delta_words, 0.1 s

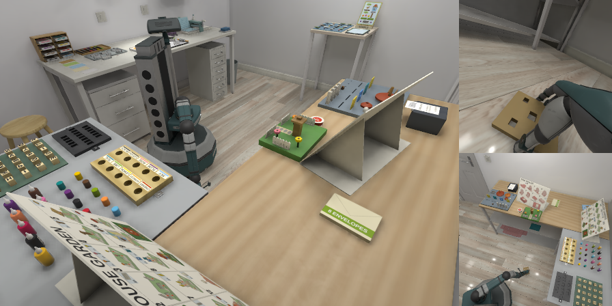R -197 1343 1066, 35 94 -8, -20 -1 -98, 60, tips 14 -4 125, 15 97 126, 6 45 64. Base. Camera 1357, -1 62 79, 100 2 0

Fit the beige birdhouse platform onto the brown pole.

R down 1 away 1 tipnear 1 cw 6 tipright 5 close 15t501506501i500493501m500500500 B500500500
